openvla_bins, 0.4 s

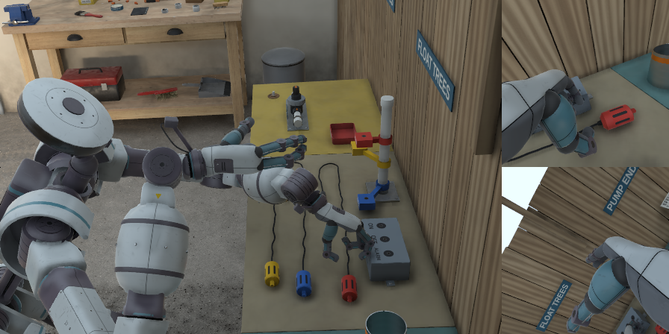R 48 -73 1309, 65 -46 60, 76 35 -55, 119, tips 21 -14 152, 30 130 154, 6 130 155. L 280 262 1722, 15 97 20, -98 11 19, 34, tips 23 -21 138, 24 -96 140, 9 -55 93. Base. Camera 1211, -7 -85 -53

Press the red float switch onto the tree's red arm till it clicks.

128 128 128 128 128 128 255 128 128 128 128 128 128 128 128 128 128 133 126 128 128 128 73 128 128 128 128 128 128 128 128 128 128 128 128
